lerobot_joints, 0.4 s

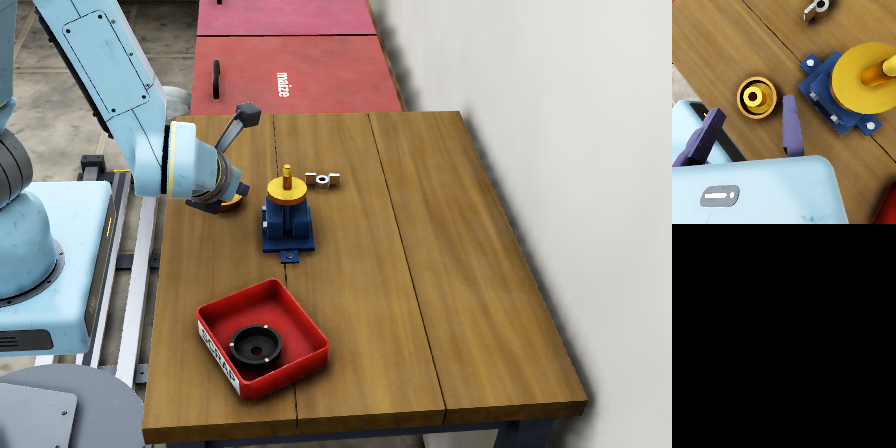R joints 29 13 0 141 55 59 19, 405 -26 58, 39 62 -68, 84 -54 -1, 72. Torso joints 386. Camera 431 -836 666, 10 76 -64, 99 -10 4
{"j1.pos": 28.5, "j2.pos": 13.3, "j3.pos": 0.4, "j4.pos": 140.7, "j5.pos": 54.9, "j6.pos": 59.0, "j7.pos": 19.3, "grip.pos": 100, "t1.pos": 385.7}

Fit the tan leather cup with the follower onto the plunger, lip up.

{"j1.pos": 26.9, "j2.pos": 14.1, "j3.pos": 1.7, "j4.pos": 141.7, "j5.pos": 56.5, "j6.pos": 57.9, "j7.pos": 17.8, "grip.pos": 100, "t1.pos": 385.7}
